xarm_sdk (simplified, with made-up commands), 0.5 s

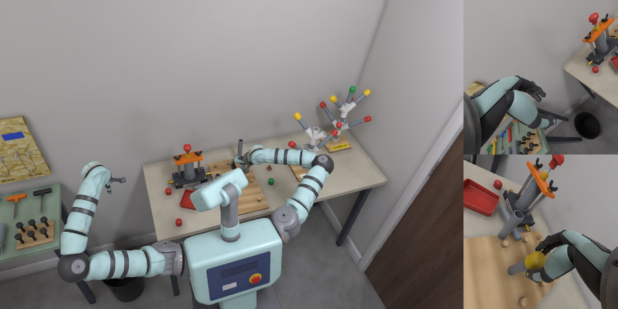R 546 -196 124, 0 0 -100, 88 48 0, 37, tips 13 15 105, 20 64 105, 5 64 105. L 419 382 362, 0 0 -100, -100 0 0, 40, tips 12 -13 105, 20 -66 106, 5 -65 105. Base. Camera -509 231 1417, 65 -24 -72, -31 -95 3
right.set_servo_cartesian([545.8, -196.3, 124.1, -179.8, -0.2, 118.9])
right.set_gripper_position(391)
right.move_thumb(12.6, 14.6, 104.6)
right.move_index(20.2, 64.2, 105.4)
right.move_middle(4.9, 64.3, 105.3)
left.set_servo_cartesian([419.0, 382.3, 361.8, 179.8, 0.1, -90.0])
left.set_gripper_position(424)
left.move_thumb(12.3, -12.7, 104.8)
left.move_index(19.8, -65.5, 105.9)
left.move_middle(5.5, -65.4, 105.3)
base.move(0.0, 0.0, 0.0)

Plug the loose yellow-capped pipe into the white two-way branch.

right.set_servo_cartesian([545.5, -196.8, 125.4, -179.8, -0.3, 118.9])
right.set_gripper_position(262)
right.move_thumb(13.0, 22.2, 104.0)
right.move_index(20.0, 55.3, 105.1)
right.move_middle(4.9, 56.5, 104.8)
left.set_servo_cartesian([419.2, 382.5, 361.5, 179.8, 0.1, -90.0])
left.set_gripper_position(428)
left.move_thumb(12.4, -12.5, 104.8)
left.move_index(19.8, -66.2, 105.9)
base.move(0.0, -0.1, 0.0)
